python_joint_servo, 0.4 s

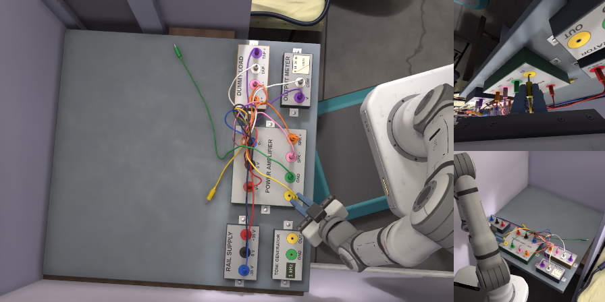R joints -41 30 139 111 -46 -12, 390 88 83, 33 -60 -73, 88 47 2, 11. Torso joints 507. Base. Camera 551 51 1427, -2 -9 -100, -96 27 -1
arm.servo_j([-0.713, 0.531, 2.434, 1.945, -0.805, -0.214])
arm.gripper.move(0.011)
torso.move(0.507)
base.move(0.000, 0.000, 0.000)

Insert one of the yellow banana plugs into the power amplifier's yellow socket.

arm.servo_j([-0.681, 0.518, 2.434, 1.924, -0.803, -0.229])
arm.gripper.move(0.000)
